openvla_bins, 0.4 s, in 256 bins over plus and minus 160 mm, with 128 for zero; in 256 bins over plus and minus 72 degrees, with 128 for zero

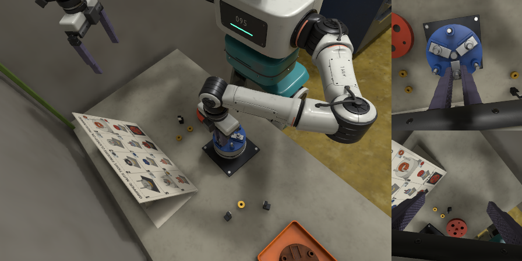R -292 -250 786, 17 49 86, 23 -86 45, 128. L 88 31 820, 17 49 86, 62 62 -48, 17. Base. Camera 866, -16 -49 -86

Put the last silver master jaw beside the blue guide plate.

128 128 128 128 128 128 255 128 128 128 128 128 128 54 128 128 128
